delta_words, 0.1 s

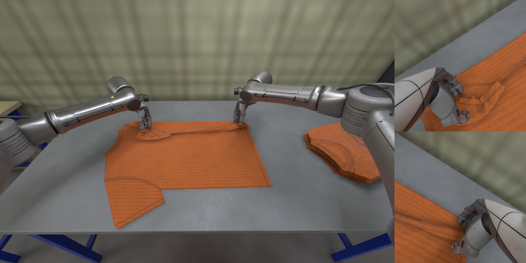R 211 512 639, -10 94 -31, 0 32 95, 44, tips 14 21 134, 25 81 135, 6 81 136, -11 81 131. L -247 512 588, 10 95 -31, 0 -31 -95, 44, tips 14 -21 134, 24 -81 135, 6 -81 135, -11 -81 131. Base. Head 0 42. Camera 1364, 0 67 74, 100 0 0

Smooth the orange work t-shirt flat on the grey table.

R right 1 down 14 near 1 tipaway 0 open 1t500500500r500501500 L right 1 down 15 near 2 tipaway 0 open 1t500500500m500499501r500500500
